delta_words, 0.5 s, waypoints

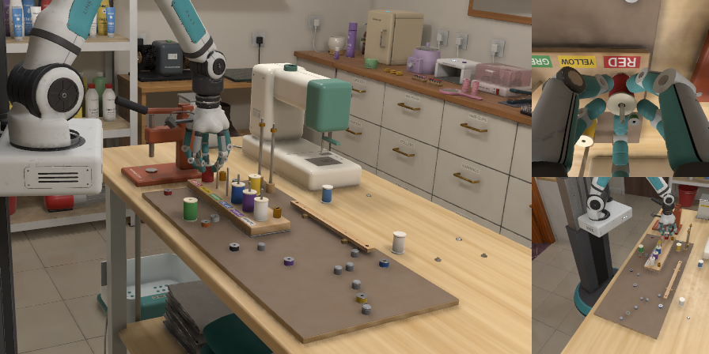R -119 526 1722, 2 100 1, 41 -2 91, 39, tips 0 -25 147, 23 -8 146, 16 23 146, -17 23 147, -24 -8 147. Camera 1410, 2 31 95, 100 -5 0

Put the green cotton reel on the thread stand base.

R left 6 up 48 near 54 tipaway 0 open 15t500492500i509497500m505506500r496504500l491498500
